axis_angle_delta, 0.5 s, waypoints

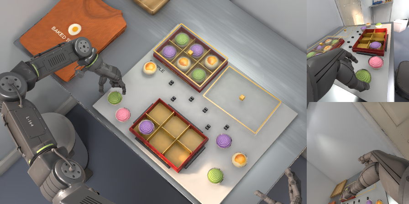R 518 -108 1135, 2 100 -3, 100 -2 5, 81, tips 13 -10 103, 18 89 104, 3 90 105, -11 90 102, -24 88 86. L 355 473 877, -26 -37 -89, -83 56 0, 42, tips 12 -2 105, 12 -76 105, 5 -37 62, -9 -34 55, -18 -33 50. Camera 155 -202 2333, 18 35 -92, 82 -57 -5

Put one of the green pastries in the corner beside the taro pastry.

right rotation: 0.91 -0.41 0.07 0.1
left position: 0.0 0.0 -3.3; gripper: 4.2; thumb: 0.0 0.0 0.0; index: 0.0 0.0 0.0; middle: 0.0 0.0 0.0; ring: 0.0 0.0 0.0; little: 0.0 0.0 0.0
